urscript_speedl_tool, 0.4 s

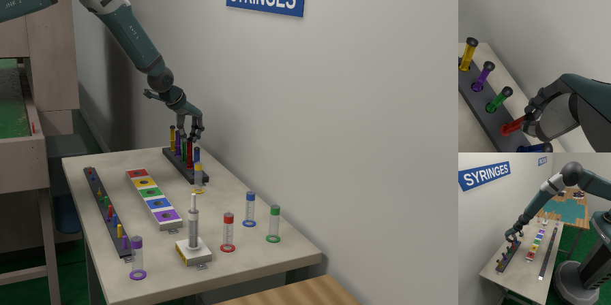R -110 477 1416, 0 100 0, 76 0 66, 11, tips 16 32 124, 23 58 125, 6 59 126. Base. Camera 597, 1 34 94, 100 -3 0

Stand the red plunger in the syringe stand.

speedl(in_tool([0.053, -0.147, -0.050, 0.02, 0.00, -0.10]), a=5)
rq_move(255)
set_thumb([0.000, 0.005, -0.003])
set_index([0.000, -0.004, -0.001])
set_middle([0.001, -0.005, -0.004])
set_base([0.000, 0.000, 0.000])
